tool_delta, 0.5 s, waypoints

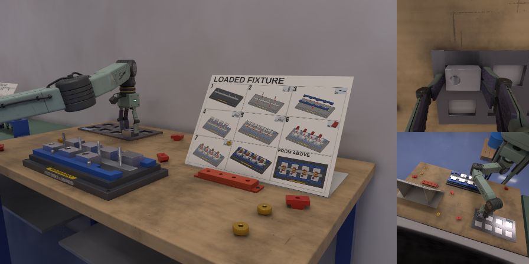R -288 263 1264, 0 100 0, -77 0 64, 67. Base. Camera 1164, 0 22 98, 100 2 0

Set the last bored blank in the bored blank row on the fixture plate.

R500500502500500500457 B500500500
